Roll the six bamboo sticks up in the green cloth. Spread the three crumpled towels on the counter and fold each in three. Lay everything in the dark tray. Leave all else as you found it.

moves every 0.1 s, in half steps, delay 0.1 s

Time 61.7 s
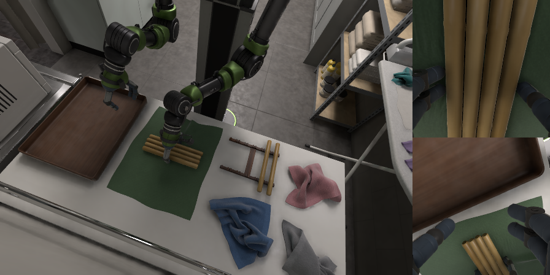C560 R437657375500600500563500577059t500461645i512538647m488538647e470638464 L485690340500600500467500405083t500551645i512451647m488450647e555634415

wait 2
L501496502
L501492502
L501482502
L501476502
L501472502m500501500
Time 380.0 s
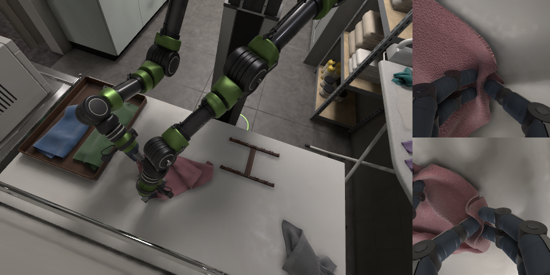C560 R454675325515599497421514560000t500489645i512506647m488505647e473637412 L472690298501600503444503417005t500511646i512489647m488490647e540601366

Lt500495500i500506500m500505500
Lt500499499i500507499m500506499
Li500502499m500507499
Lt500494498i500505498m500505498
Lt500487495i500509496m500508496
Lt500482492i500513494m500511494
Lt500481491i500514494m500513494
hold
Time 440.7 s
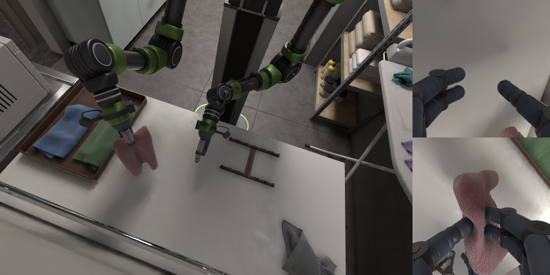C560 R455636324504600493448508585009t500483645i512510646m488509646e476626411 L511675329482583447473444421036t500528645i512474646m488474646e599642420

hold
hold
hold
hold
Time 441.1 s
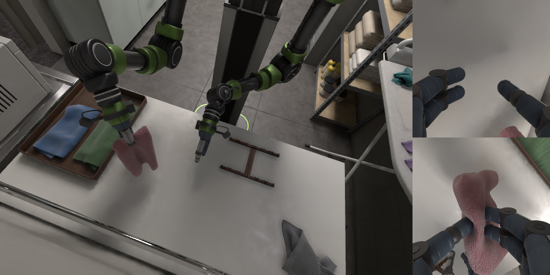C560 R455636324504600493448508585009t500483645i512510646m488509646e476626411 L511675329482583447473444421036t500528645i512474646m488474646e599642420

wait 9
R497496505500504500500
R489492507498506500500
R478488512498512499500
R467484515498516499500
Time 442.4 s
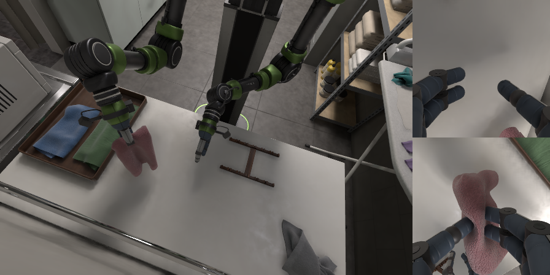C560 R454635325503600492451509587009t500483645i512510646m488509646e475626411 L511675329482583447473444421036t500528645i512474646m488474646e599642420

R454480520500522498500
R444478523498526500500
R433478528498530500500
R425480530498530500500
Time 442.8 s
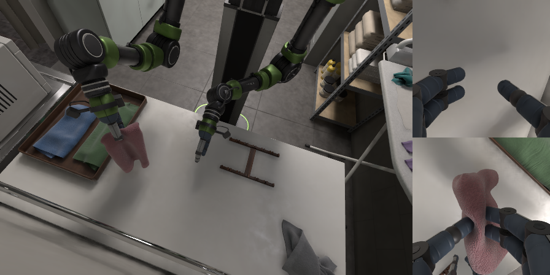C560 R445633328503600491462510592009t500483645i512510646m488509646e472626413 L511675329482583447473444421036t500528645i512474646m488474646e599642420

R422486533498530500500
R419490531498530500500
R420496533500530500500
R419498531500528500500
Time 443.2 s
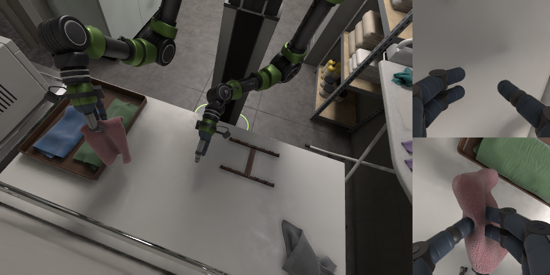C560 R429631334501599489481511598009t500483645i512510646m488509646e467625415 L511675329482583447473444421036t500528645i512474646m488474646e599642420

R419498531500528500500
R419498531500528500500
R420498533500528500500
R420498533500526502500
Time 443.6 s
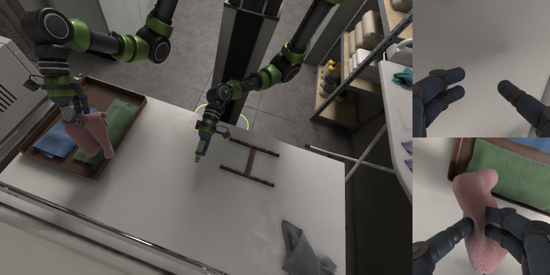C560 R416631338500599489496511599009t500484644i512510646m488509646e462624417 L511675329482583447473444421036t500528645i512474646m488474646e599642420

R419498531499524502500
R419498531499524502500
R420500533500524500500
R422502533500522500500
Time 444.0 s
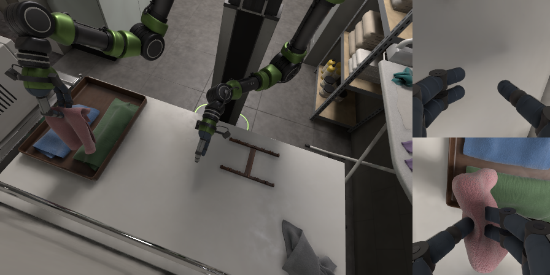C560 R400631345498599489512511599008t500484644i512510646m488509646e456622419 L511675329482583447473444421036t500528645i512474646m488474646e599642420

R425506530500520500500
R429512529500520502500
R437516527500518502500
R444518525500516502500
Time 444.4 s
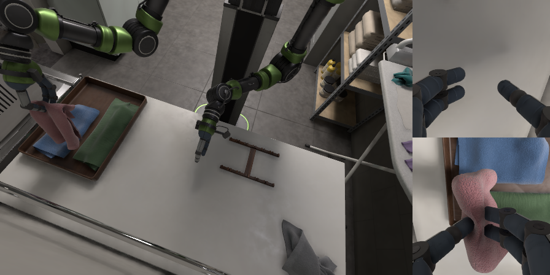C560 R386633350497599490524510597008t500484644i512509646m488509646e451620420 L511675329482583447473444421036t500528645i512474646m488474646e599642420

R452518523498512500500
R459516519498510500500
R469514516500508500500
R476510512500506502500
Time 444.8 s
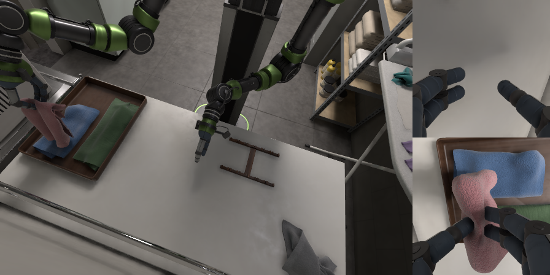C560 R379636353497599490530511595008t500484644i512509646m488509646e449619422 L511675329482583447473444421036t500528645i512474646m488474646e599642420

R484508508500504502500
R489504507
hold
R499498502498502500500
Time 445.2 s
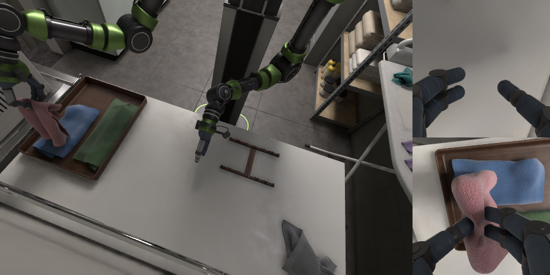C560 R375638354496599490532510594008t500484644i512509646m488509646e448619422 L511675329482583447473444421036t500528645i512474646m488474646e599642420

hold
hold
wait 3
R504496501
R506496500
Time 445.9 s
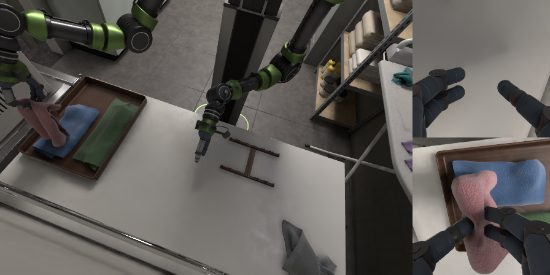C560 R375638354496599490532511594008t500484644i512509646m488509646e448619423 L511675329482583447473444421036t500528645i512474646m488474646e599642420

hold
hold
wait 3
R503502503
R503508503
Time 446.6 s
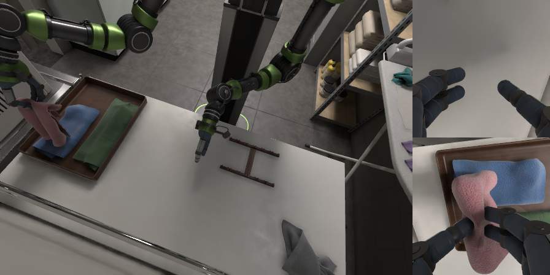C560 R375638354496599490532511594008t500484644i512509646m488509646e448619423 L511675329482583447473444421036t500528645i512474646m488474646e599642420

R503520505
R504530509
R508538516502500500500
R510542524504500499500
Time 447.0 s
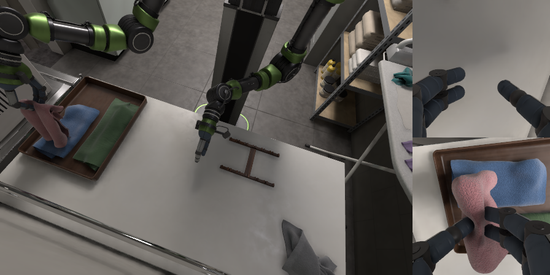C560 R376643355496599490532511594008t500484644i512509646m488509646e450621424 L511675329482583447473444421036t500528645i512474646m488474646e599642420

R512540532508500498500
R513538536510502498500
R516534537511502495500
R516534537513502495500
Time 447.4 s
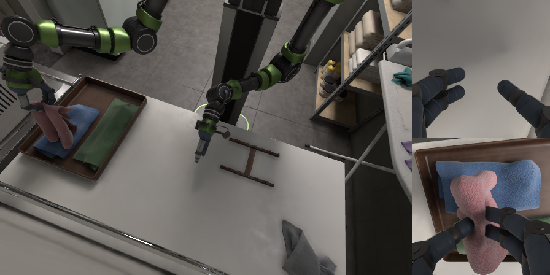C560 R378651361498600495532505594008t500484644i512509646m488509646e452624427 L511675330482583447473444421036t500528645i512474646m488474646e599642420

R516534539513500495500
R514534540515500496500
R515532542515500496500
R515530542517500496500
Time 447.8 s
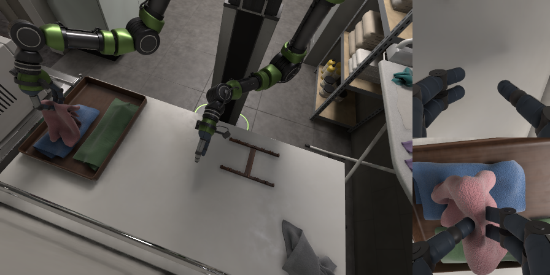C560 R380656367500600503532497595008t500484644i512510646m488509646e454626429 L511675329482583447473444421036t500528645i512474646m488474646e599642420

R517530541517500494500
R515528542517502494500
R517530541519502493500
R517528543519502495500
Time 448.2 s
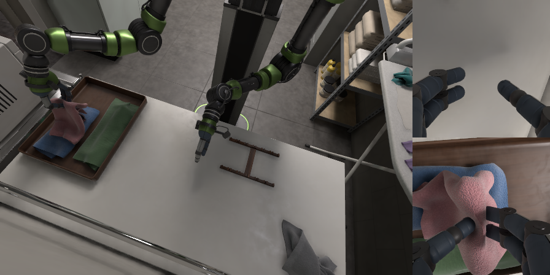C560 R382663375504599514532485593008t500485644i512510646m488510647e455627430 L511675329482583447473444421036t500528645i512474646m488474646e599642420

R517528543519500495500
R517526543519500493500
R515526544521500493500
R515526544521500493500
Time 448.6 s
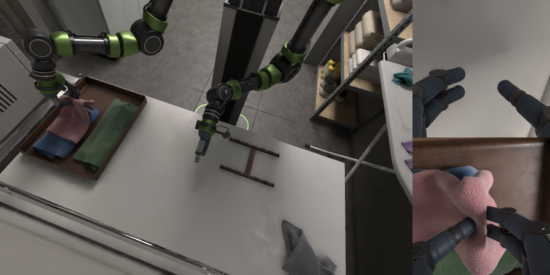C560 R385668383508596526531473591007t500485643i512510646m488510647e457628431 L511675329482583447473444421036t500528645i512474646m488474646e599642420

R515524542519500493500
R515520535517500496500
R513514528515500496500
R509508520512500497500t500513495
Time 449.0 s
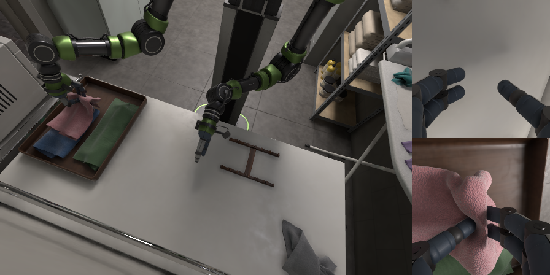C560 R387672389511593535530463588007t500486643i512511647m488510647e458628432 L511675329482583447473444421036t500528645i512474646m488474646e599642420

R505504513
R504504507504500499500
R505506505506500499500
R505510505506500499500
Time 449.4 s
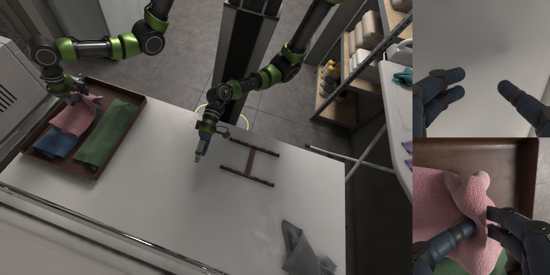C560 R388674392513591540530459586007t500486643i512511647m488510647e458628432 L511675329482583447473444421036t500528645i512474646m488474646e599642420

R504514507506500499500
R504518507506500499500
R503518505
R503520503
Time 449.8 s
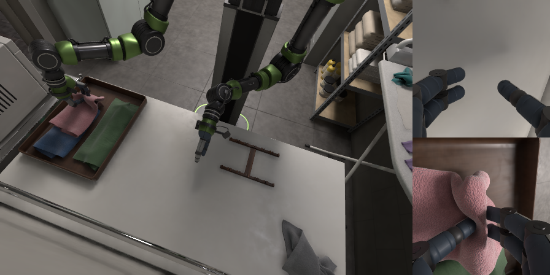C560 R388677392514589543529455585007t500486643i512511647m488510647e457628431 L511675329482583447473444421036t500528645i512474646m488474646e599642420

R502520500
R501520498496500501500
R501518496494500501500
R499516494490500502500
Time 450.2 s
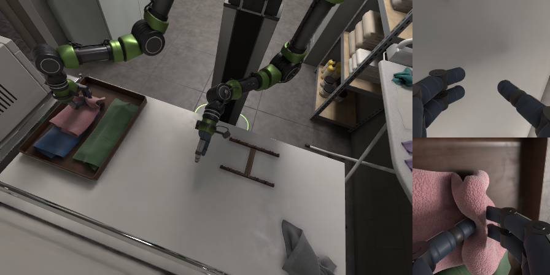C560 R388681392513590541529457585007t500486643i512511647m488510647e458628432 L511675329482583447473444421036t500528645i512474646m488474646e599642420

R499514494491500504500
R499512494491500504500
R501508496
R501506496494500501500
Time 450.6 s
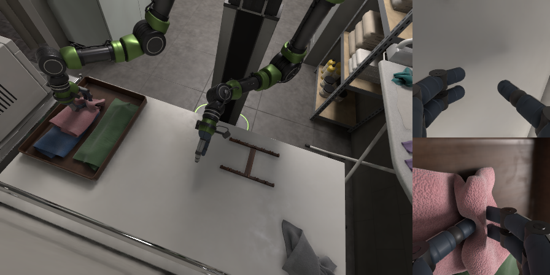C560 R387683391512592537530461587007t500486643i512511647m488510647e459629433 L511675330482583447473444421036t500528645i512474646m488474646e599642420

hold
hold
hold
hold
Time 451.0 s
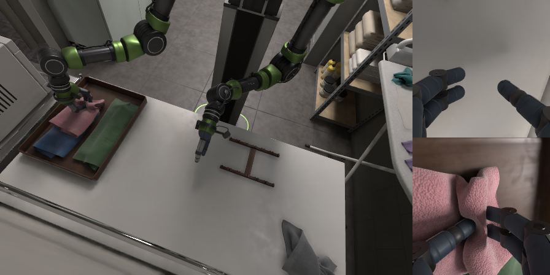C560 R387684390511593535530463588007t500486643i512511647m488510647e459629433 L511675330482583447473444421036t500528645i512474646m488474646e599642420

R502498501498500500500
R502498501495500503500
R503498503487500505500
R503498503481500507500
R503498505475500508500
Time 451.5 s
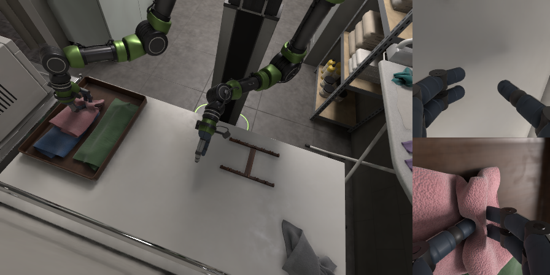C560 R387684390508596527531471591007t500485644i512510646m488510647e461631436 L511675329482583447473444421036t500528645i512474646m488474646e599642420

R501500506471500509500
R504500507468500510500
R504500507468500510500
R504500507466500513500
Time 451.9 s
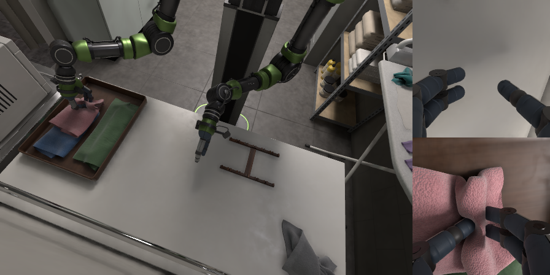C560 R387684391502600509532491594008t500485644i512510646m488509646e467635442 L511675330482583447473444421036t500528645i512474646m488474646e599642420

R504502507466500513500
R504502509466500511500
R504502509468500510500
R504502509471500509500
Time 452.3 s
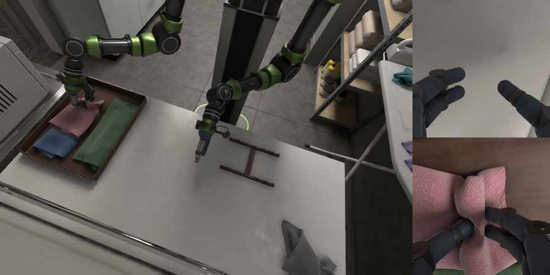C560 R388685392495599489532512594008t500484644i512509646m488509646e474638448 L511675330482583447473444421036t500528645i512474646m488474646e599642420

R504504507475500508500
R504502507481500507500
R503500505487500505500
hold
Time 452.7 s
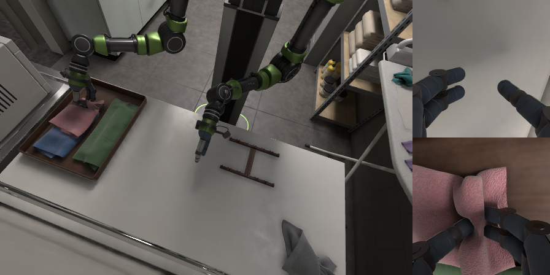C560 R388685392492597478531523592008t500484644i512509646m488508646e479639451 L511675330482583447473444421036t500528645i512474646m488474646e599642420

R502500501496500501500
hold
hold
hold
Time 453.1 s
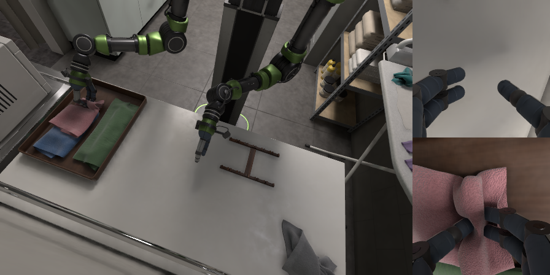C560 R388685392492597477531524592008t500484645i512509645m488508646e479640451 L511675330482583447473444421036t500528645i512474646m488474646e599642420

hold
hold
hold
R502500500
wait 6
R502500501
R502502501498500500500
R503504503496500501500
R505504503494500501500
R505504503
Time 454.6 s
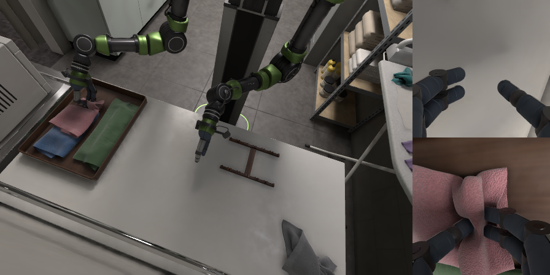C560 R388686392491597475531526591007t500484645i512509645m488508646e479640452 L511675329482583447473444421036t500528645i512474646m488474646e599642420

R502504501497500503500
R502504501
Ri500489496
hold
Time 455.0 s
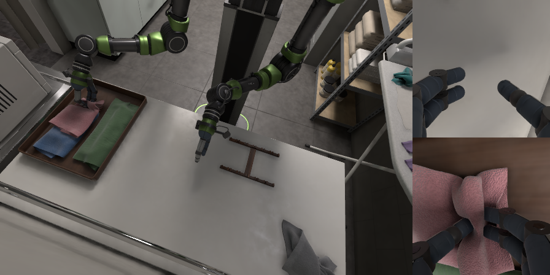C560 R388686392490596474530528591007t500483645i512509645m488508645e480640452 L511675330482583447473444421036t500528645i512474646m488474646e599642420

hold
R503502503t500513495i500492497m500492497
R504500507498500500500t500501499i500505500m500505500
R505500511496500501500t500487500i500519501m500520501
R505498513494500501500t500483501i500524501m500524501
R507498513t500482501i500524501m500525501
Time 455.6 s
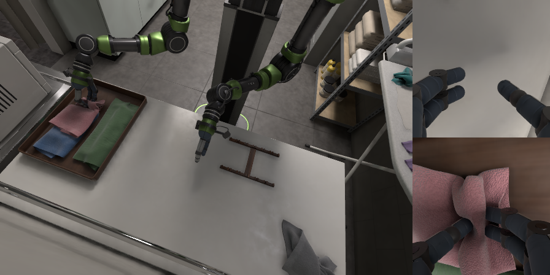C560 R388686394490595472530530591028t500474645i512520646m488519646e481640453 L511675329482583447473444421036t500528645i512474646m488474646e599642420

R507498513496500501500t500490500i500520500m500521500
R508498514t500497500i500516500m500517500
R506500515m500514500 L502500501
R506502515i500506501m500506501
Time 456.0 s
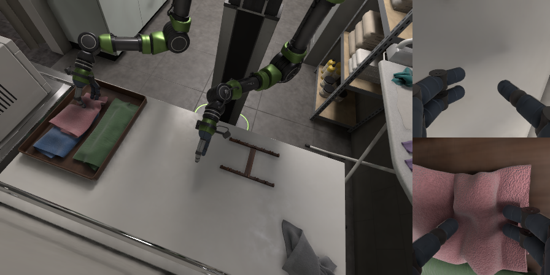C560 R389685395489595471530531590053t500465645i512536645m488535645e483640454 L511675329482583447473444421036t500528645i512474646m488474646e599642420

R506502515t500506499i500495501m500495501
R508502514t500514497i500487499m500487499
R508500514t500521494i500482497m500482497
R505500513t500495501i500501501m500503501
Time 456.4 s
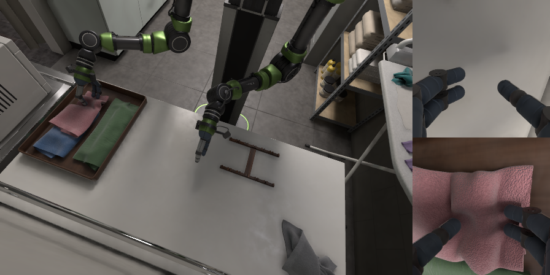C560 R390685398489595471530531590031t500477643i512526645m488525644e484641454 L511675330482583447473444421036t500528645i512474646m488474646e599642420

R505498511i500508503m500509503
R505498511i500513503m500514503
R504498509i500510502m500511502
R504500507i500508501m500509501
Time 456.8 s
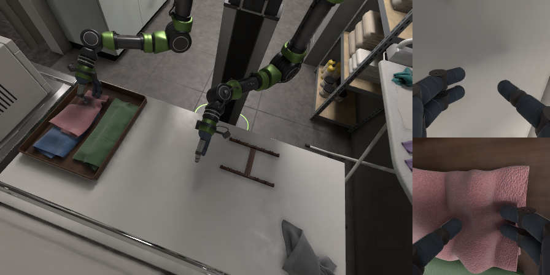C560 R390685399489595471530531590047t500467645i512531647m488530646e485641455 L511675329482583447473444421036t500528645i512474646m488474646e599642420

Ri500507501m500508501
Rm500507501
hold
Ri500504500
hold
R503500503
R503494503i500503500
